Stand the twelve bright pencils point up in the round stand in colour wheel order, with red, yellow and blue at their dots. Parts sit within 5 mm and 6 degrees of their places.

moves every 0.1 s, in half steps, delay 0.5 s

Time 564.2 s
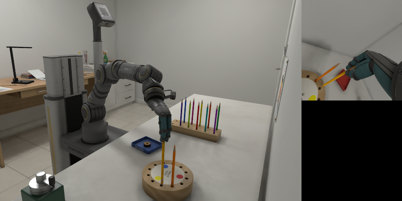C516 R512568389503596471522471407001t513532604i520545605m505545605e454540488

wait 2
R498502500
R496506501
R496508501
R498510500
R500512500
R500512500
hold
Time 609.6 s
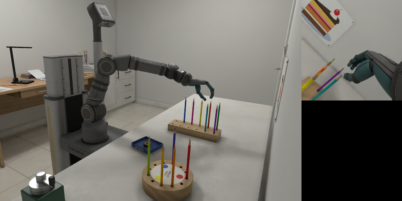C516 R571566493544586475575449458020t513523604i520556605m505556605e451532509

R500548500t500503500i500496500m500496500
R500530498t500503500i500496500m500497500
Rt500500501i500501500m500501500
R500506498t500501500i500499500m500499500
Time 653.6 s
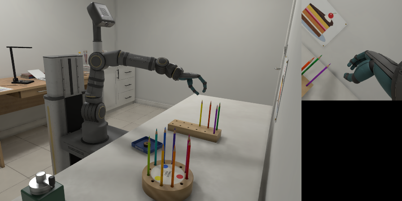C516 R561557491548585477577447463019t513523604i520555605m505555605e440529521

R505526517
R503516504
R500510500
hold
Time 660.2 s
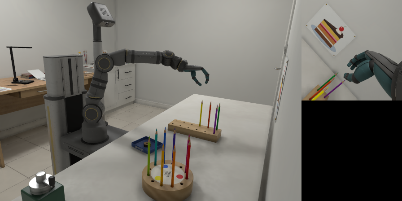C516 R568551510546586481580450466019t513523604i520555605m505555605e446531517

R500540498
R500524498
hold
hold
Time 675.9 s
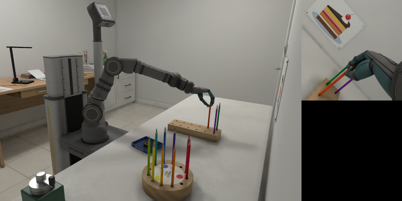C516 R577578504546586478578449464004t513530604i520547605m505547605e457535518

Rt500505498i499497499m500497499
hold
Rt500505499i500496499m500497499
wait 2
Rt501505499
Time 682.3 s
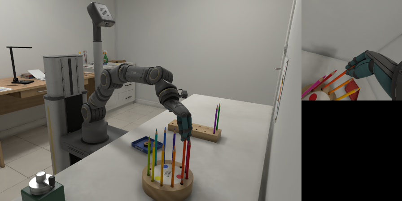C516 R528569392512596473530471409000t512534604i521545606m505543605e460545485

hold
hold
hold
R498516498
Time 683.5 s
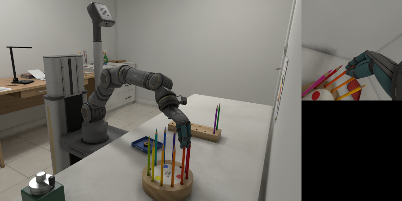C516 R527576392512596474530471409000t512534604i521545606m505543605e460544486

R500500498
R501500496t501501499i499499499m500501500
R503500493t500495500i500505500m500507501
R503498491t500490500i500510500m500512501
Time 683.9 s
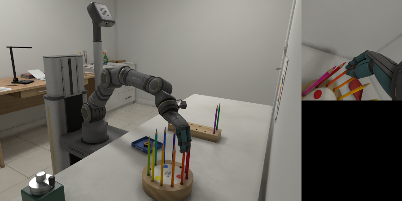C516 R527578391512596474530471409000t512534604i521545606m505543605e460544486

R501494494t500490501i500509500m500512501
R499486496i499506500m500507500
R498470500
R499450506
R508430523
R522420543498498498500
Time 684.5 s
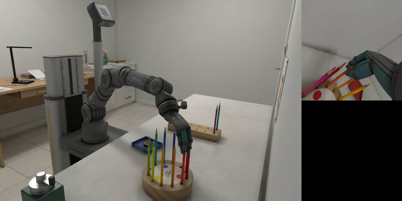C516 R528578391512596474530471409011t513528604i521552606m505551605e460545485

R539424572491492495500
R551436597484486493500
R559452616478480490500
R563466625476476488500
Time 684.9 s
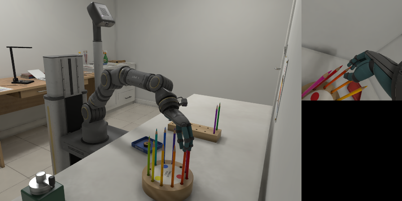C516 R528573391512596474530471409020t513524605i520556606m505556605e460545485

R563476629476472488500
R565484629480470487500
R566488631482468489500
R567492628486466490500
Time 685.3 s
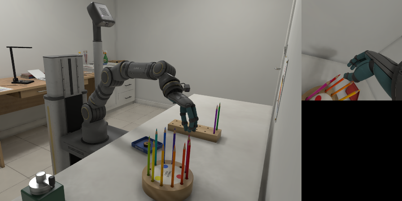C516 R534562402516594469533466412020t513523605i520556606m505556605e459540493

R567494628488464492500
R567498628491464494500
R567500628491464495500
R567502628493466497500
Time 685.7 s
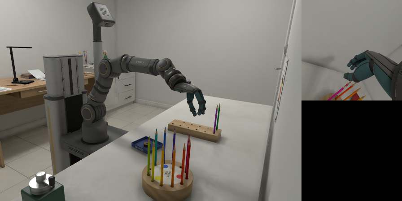C516 R544557422527588460542452423020t513523605i520556606m505556605e453534505

R569502626496466501500
R569504626499468504500
R570508624501470508500
R570512624504472510500
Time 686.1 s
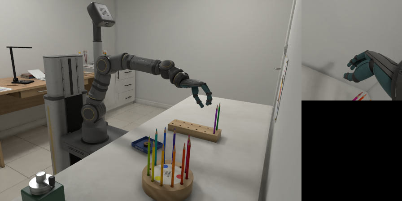C516 R555556442538584461554445436020t513523605i520556606m505556605e450532510

R568518620503478508500
R562524611503482506500
R548530587
R533532563
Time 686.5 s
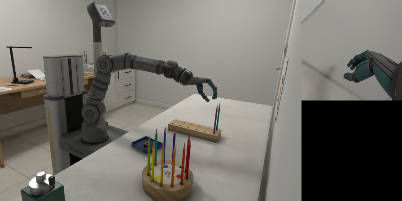C516 R566557463545583466564444448020t513523605i520556606m505556605e452532512

R518530535
R509524515
R503518504
R500512500
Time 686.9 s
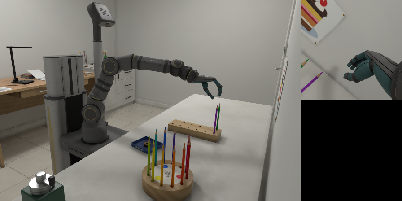C516 R577560482545585473573448456020t513523605i520556606m505556605e458535514

R500506498500500502500
hold
hold
hold
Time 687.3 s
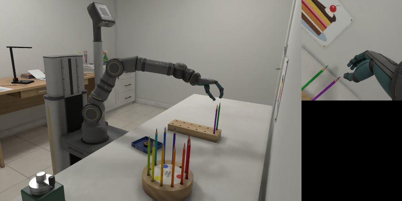C516 R580564488545585473573448456020t513523605i520556606m505556605e460536516

hold
R498516498t500505500i500496500m500497500
R497532496t500507500i500494500m500495500
R497550496t500507500i500493500m500495500
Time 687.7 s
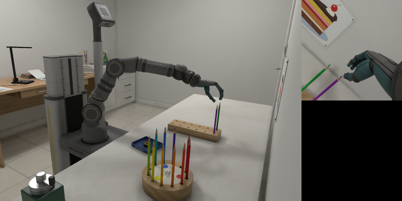C516 R580566488544586474574448456020t513523605i520556606m505556605e460536515

R499560496i500494500m500495500
R500558498t500502499i500498499m500499499
R500548498t500504499i500497499m500498499
R498530498t500501500i500499500m500497500
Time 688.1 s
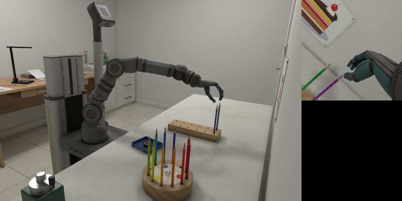C516 R580568488544586473574449456011t513528605i520552606m505552605e460536516

hold
R498508498t500501500i500499500m500501500
Ri500499499
Rt500503499i500497499m500500499
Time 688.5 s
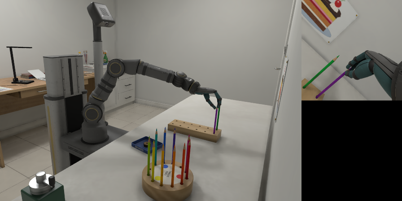C516 R580576488544586473574449456004t513532604i520547605m505550605e461537517

Rm500499500
Rt500504499m500498500
Rt500505498i499497499m500497499
Rt501504499
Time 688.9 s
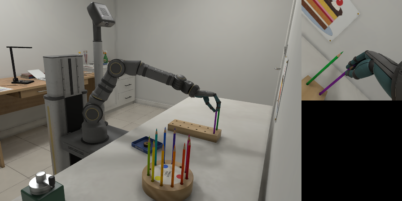C516 R580579488544586474574449456003t513532605i520547606m505549605e462537517

Rm500498499
hold
Rt500504499
hold
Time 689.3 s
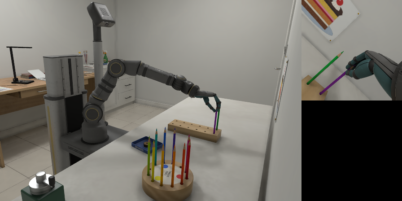C516 R580579488544586474574449456001t512534604i520546605m505549605e462537517

hold
R503484495506502511500
R505470495514502524500
R507454493520500535500
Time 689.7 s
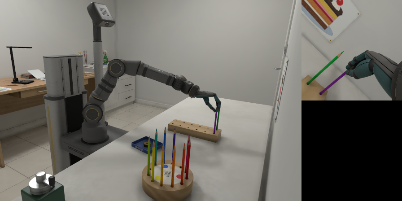C516 R580579488544586474574449456000t513534604i520545605m505549605e462537517

R506444497525498538500
R502442500522496531500
R498448502516496522500
R498464500
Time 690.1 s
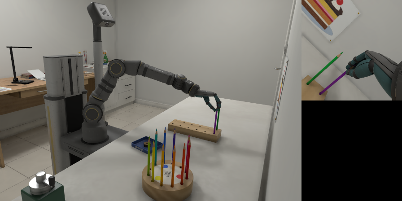C516 R580577488540588475575453454000t513535604i520545605m505549605e463537516

hold
hold
R500496498
hold
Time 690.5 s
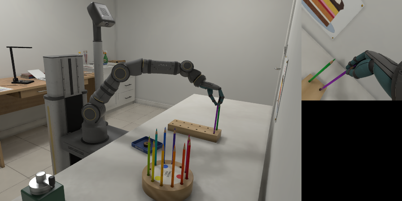C516 R580569488524596485582472450000t513535604i520545605m505549605e468542511

hold
R492496489
R484494478500500498500
R468488457495504493500
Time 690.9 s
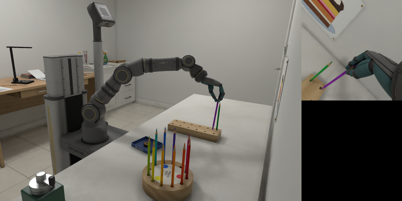C516 R580566488522597487583475451000t513535604i520545605m505549605e470543510

R454484437491510485500
R439482419486516478500
R431484409481520473500
R426486401479524471500
R423488398477528474500
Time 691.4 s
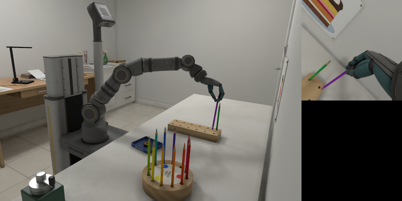C516 R578566485523596486583474451000t513535604i520545605m505549605e468541509

R420490392482530481500
R419492388488534488500
R419494384493536493500
R421498384497538496500
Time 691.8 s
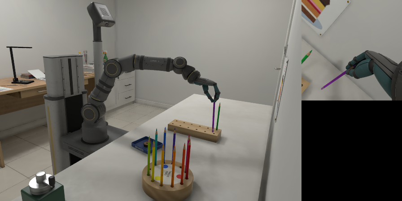C516 R569563472533591475573458446000t513535604i520545605m505549605e456534511

R420500382502536502500
R420502380509536506500
R422504382520532513500
R425506383527530516500
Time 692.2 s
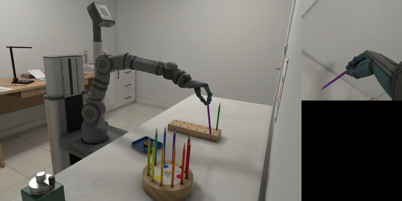C516 R557561454536585462559448438000t513535604i520545605m505549605e448531511

R430510389529524515500
R433516396527520514500
R444520414520512509500
R458524436
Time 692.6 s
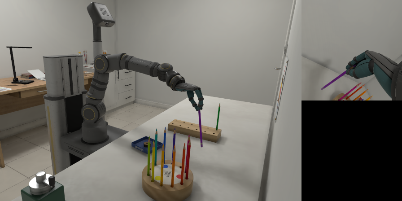C516 R544562435526587459546451426000t513535604i520545605m505549605e448531509

R475524464
R489522482500502502500
R497516492
R500510498
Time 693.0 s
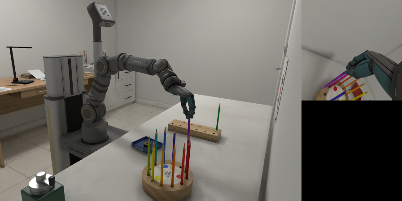C516 R533564419514594470540467415000t513535604i520545605m505549605e452534502

hold
hold
hold
R500502502
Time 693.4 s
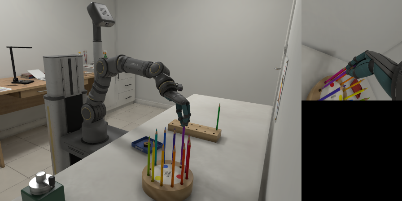C516 R530568414513595471539469414000t513535604i520545605m505549605e452534501

R501506506
R501508506
R501508504
R500508500
R500508500
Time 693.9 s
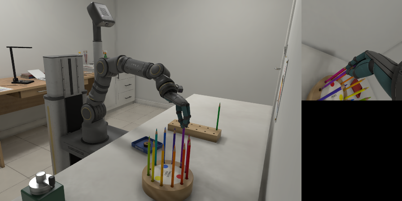C516 R530568414513595471539469414000t513535604i520545605m505549605e452534501

R500510500
R500510500
R500508498
hold
